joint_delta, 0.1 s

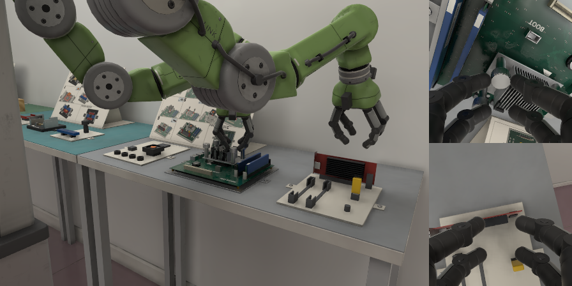R joints 18 -12 54 71 150 106 -131, 569 -337 1020, 42 -7 -90, -17 -99 0, 30, tips 18 -23 147, 18 23 147, -18 23 147, -18 -23 147. L joints -33 22 2 87 121 128 101, 526 -23 963, 23 12 -97, -46 89 0, 18, tips 18 17 146, 18 -17 146, -18 -17 146, -18 17 146. Torso joints 845. Base. Camera -232 -488 1192, 79 56 -25, 58 -82 1

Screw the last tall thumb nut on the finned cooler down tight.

R500499500501500500500501t500499500i500501500m500500500r500500500 L494529494462447551645483t500492497i500513495m500513495r500487495 B500500500
